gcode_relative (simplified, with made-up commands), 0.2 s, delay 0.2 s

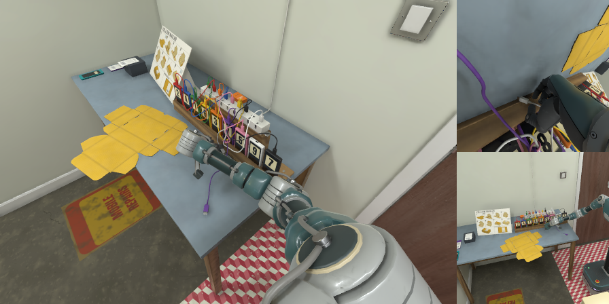R 594 -428 837, -11 -91 -41, 77 18 -61, 4, tips 18 33 106, 18 61 108, 6 43 74, -10 40 66, -22 39 60. Base. Head -41 46. Camera 114 -57 1444, 52 -45 -72, -66 -75 0

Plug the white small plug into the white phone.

G91 G1 X1.2 Y-5.0 Z-1.3 A0.0 B0.0 C0.0 S4.8
